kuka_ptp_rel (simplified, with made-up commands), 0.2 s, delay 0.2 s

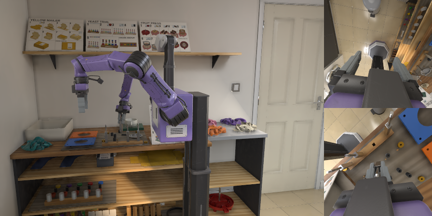R joints 156 7 -53 126 61 -62 -130, 319 -449 1002, 17 30 -94, 88 -48 0, 18. L joints 145 19 51 84 -5 -104 77, 499 98 1207, 0 0 -100, 0 -100 0, 94. Torso joints 780. Base. Camera 320 1323 1417, -17 -97 -17, -99 17 0

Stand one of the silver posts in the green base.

R: PTP_REL {A1 0.02, A2 1.05, A3 -3.75, A4 -0.77, A5 2.14, A6 -0.07, A7 3.66}
R: GRIP(0.0)
L: PTP_REL {A1 0.02, A2 0.00, A3 0.00, A4 -0.03, A5 0.04, A6 -0.05, A7 0.00}
